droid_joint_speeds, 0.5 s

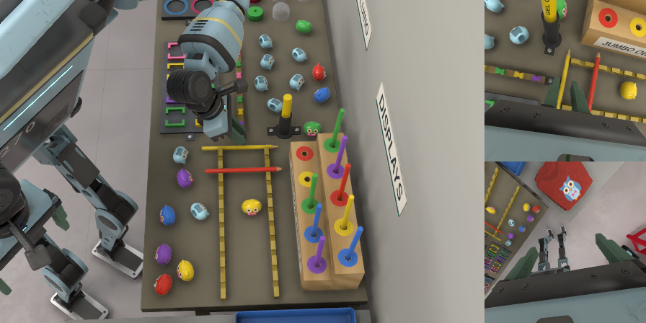R joints 132 49 -67 117 -61 115 -103, 370 -224 397, 0 0 -100, 0 -100 0, 110. L joints 91 64 -98 141 -146 94 117, 376 308 63, 41 29 -86, 58 -81 0, 21. Torso joints 426. Camera 810 -339 1206, -29 44 -85, 83 56 0

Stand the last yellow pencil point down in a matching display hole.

[0.00, 0.00, 0.00, 0.00, 0.00, 0.00, 0.00, 0.00, -0.18, -0.07, -0.08, -0.17, -0.22, -0.13, 0.05, 0.81, 0.000]
